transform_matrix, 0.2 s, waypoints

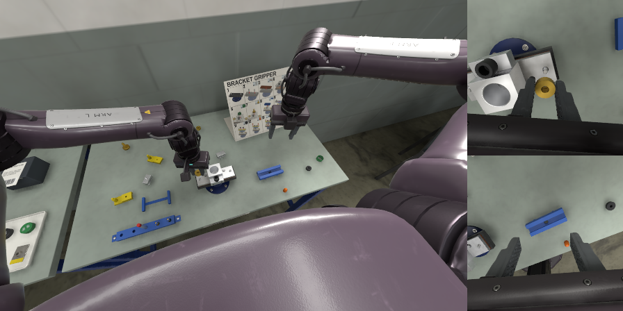R 430 -302 232, 0 0 -100, -34 -94 0, 65. L 428 30 126, 0 0 -100, 34 94 0, 26. Base. Camera 123 -23 677, 52 -16 -84, -30 -96 0
right matrix: 0.942 -0.335 -0.002 0.430 -0.335 -0.942 0.003 -0.302 -0.003 -0.002 -1.000 0.232; gripper: 0.065
left matrix: -0.940 0.340 0.005 0.428 0.340 0.940 -0.002 0.030 -0.005 0.000 -1.000 0.126; gripper: 0.026
base: 0.000 0.000 0.000

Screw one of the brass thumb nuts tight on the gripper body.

right matrix: 0.942 -0.335 -0.002 0.430 -0.335 -0.942 0.003 -0.301 -0.003 -0.002 -1.000 0.232
left matrix: -0.921 0.389 0.004 0.426 0.389 0.921 -0.001 0.031 -0.004 0.000 -1.000 0.118; gripper: 0.000
